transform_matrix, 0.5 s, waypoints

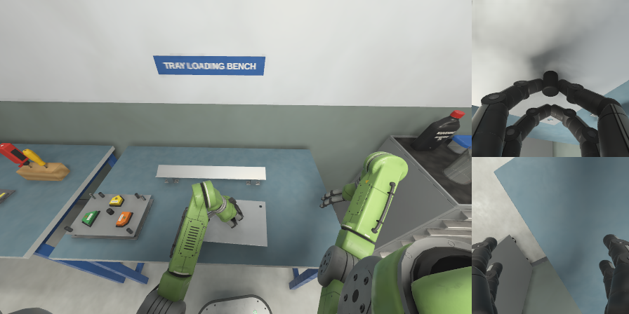R 376 -461 138, 0 0 -100, 57 82 0, 126, tips 18 -74 147, 18 74 147, -18 74 147, -18 -74 147. L 431 -49 79, 14 -41 -90, 95 32 0, 13, tips 18 14 146, 18 -15 146, -18 -3 146, -18 6 145. Base. Camera 113 -11 750, 70 -8 -71, -12 -99 0
right matrix: -0.820 0.572 0.000 0.376 0.572 0.820 0.003 -0.461 0.002 0.002 -1.000 0.138; gripper: 0.126; thumb: 0.018 -0.074 0.147; index: 0.018 0.074 0.147; middle: -0.018 0.074 0.147; ring: -0.018 -0.074 0.147
left matrix: -0.285 0.949 0.137 0.431 0.858 0.316 -0.406 -0.049 -0.428 0.002 -0.904 0.079; gripper: 0.013; thumb: 0.018 0.014 0.146; index: 0.018 -0.015 0.146; middle: -0.018 -0.003 0.146; ring: -0.018 0.006 0.145
base: 0.000 0.000 0.000

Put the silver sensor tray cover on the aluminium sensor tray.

right matrix: -0.820 0.572 0.000 0.376 0.572 0.820 0.001 -0.461 0.001 0.000 -1.000 0.138
left matrix: -0.304 0.942 0.140 0.483 0.854 0.335 -0.398 0.137 -0.422 -0.001 -0.907 0.120; gripper: 0.000; thumb: 0.018 -0.013 0.131; index: 0.018 0.025 0.121; middle: -0.018 0.035 0.116; ring: -0.018 -0.031 0.118
